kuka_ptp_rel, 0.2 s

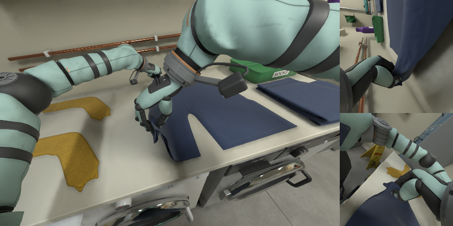R joints 123 39 -65 95 149 -76 -5, 401 109 145, -4 7 -100, -37 92 8, 0, tips 11 36 102, 18 47 105, 3 49 105. L joints 117 65 -93 69 108 -43 -33, 779 265 77, 57 35 -74, -48 87 5, 0, tips 11 -39 101, 18 -50 104, 3 -50 104. Torso joints 107. Base. Head 15 24. Camera 252 24 333, 70 23 -67, 24 -97 -8

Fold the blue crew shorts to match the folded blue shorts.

R: PTP_REL {A1 0.40, A2 1.02, A3 0.11, A4 -0.08, A5 1.27, A6 -0.62, A7 -0.50}
L: PTP_REL {A1 0.58, A2 -0.30, A3 -0.33, A4 0.12, A5 -0.74, A6 -0.20, A7 0.81}
